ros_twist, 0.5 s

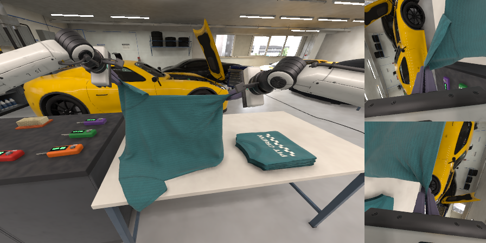R 726 -136 369, 82 27 -50, 47 16 87, 4. L 714 383 428, 84 20 -50, -49 -11 -87, 3. Base. Head 7 29. Camera 160 11 538, 87 11 -48, 12 -99 0

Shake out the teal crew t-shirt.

right_twist: {linear: {x: -0.015, y: -0.007, z: 0.037}, angular: {x: 0.00, y: 0.00, z: 0.00}}
right_gripper: {position: 0.001}
left_twist: {linear: {x: -0.005, y: -0.008, z: 0.000}, angular: {x: 0.00, y: 0.00, z: 0.00}}
left_gripper: {position: 0.000}
cmd_vel: {linear: {x: 0.000, y: 0.000}, angular: {z: 0.000}}
head: {pan: 0.00, tilt: 0.00}
